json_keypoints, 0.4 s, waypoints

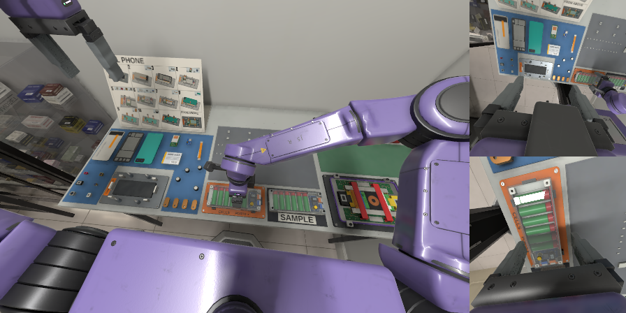R 304 19 863, 0 0 -100, 100 2 0, 88. L 406 346 1198, 0 0 -100, 0 -100 0, 94. Base. Head 7 58. Camera 119 8 1382, 53 7 -85, 12 -99 0
{"right": {"points": [304.3, 19.4, 983.5, 250.0, 18.0, 863.6, 358.3, 20.5, 863.4]}, "left": {"points": [406.4, 346.2, 1318.4, 406.4, 289.2, 1198.4, 406.4, 403.2, 1198.4]}, "base": [0.0, 0.0, 0.000], "head": [0.124, 1.011]}

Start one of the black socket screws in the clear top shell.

{"right": {"points": [339.8, 5.2, 983.1, 305.7, 1.8, 863.2, 373.8, 8.0, 863.1]}, "left": {"points": [406.2, 346.3, 1318.4, 406.2, 289.4, 1198.4, 406.2, 403.4, 1198.4]}}
